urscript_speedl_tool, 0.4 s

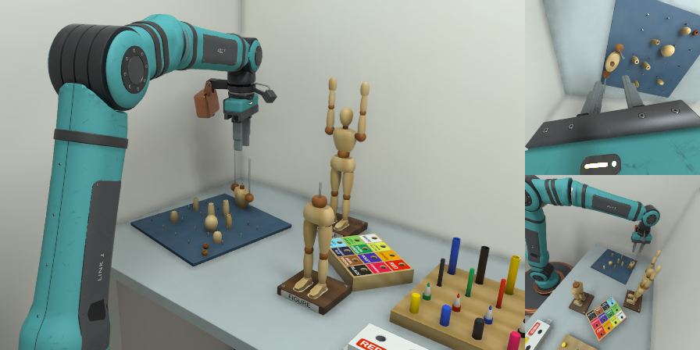R -47 391 1298, 0 100 0, -36 0 -93, 35. Camera 577, 1 34 94, 100 -2 0

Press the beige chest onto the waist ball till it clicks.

speedl(in_tool([0.002, -0.001, 0.009, 0.00, 0.00, 0.00]), a=5)
rq_move(174)
